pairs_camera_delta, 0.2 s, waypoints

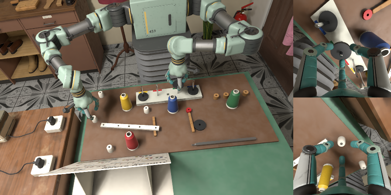R -281 75 1026, 12 63 76, -30 -71 64, 50, tips 0 -33 147, 29 16 147, -28 16 147. L 162 -71 1050, 12 63 77, 5 77 -64, 50, tips 0 31 146, 30 -17 146, -29 -17 146. Base. Camera 878, -12 -64 -76

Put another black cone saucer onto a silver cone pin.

R: position x=+0 y=+0 z=+0 grip=+1 thumb thumb_x=+0 thumb_y=+0 thumb_z=+0 index index_x=+0 index_y=+0 index_z=+0 middle middle_x=+0 middle_y=+0 middle_z=+0 | L: position x=+4 y=+23 z=+27 rotation rx=-0.1 ry=+0.0 rz=+0.0 grip=-15 thumb thumb_x=+0 thumb_y=-8 thumb_z=-2 index index_x=-11 index_y=+6 index_z=-3 middle middle_x=+11 middle_y=+5 middle_z=-3
